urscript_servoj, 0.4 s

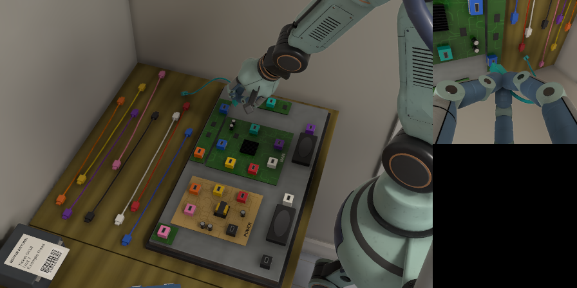R joints 21 4 141 -24 -3 32, 393 -158 1022, 49 -20 -85, 74 -41 53, 0, tips 0 -10 147, 6 1 147, -7 3 147. Torso joints 306. Base. Camera 149 717 1907, 21 -61 -76, -94 -33 0
servoj([0.3729, 0.0774, 2.4563, -0.4233, -0.0470, 0.5526])
rq_move(255)
set_thumb([0.000, -0.010, 0.147])
set_index([0.006, 0.001, 0.147])
set_middle([-0.007, 0.003, 0.147])
set_torso([0.306])
set_base([0.000, 0.000, 0.0000])

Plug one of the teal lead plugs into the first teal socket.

servoj([0.6702, 0.2734, 2.5382, -0.7970, -0.4692, 0.3772])
set_thumb([0.000, -0.004, 0.144])
set_index([-0.003, -0.002, 0.142])
set_middle([0.002, -0.001, 0.142])
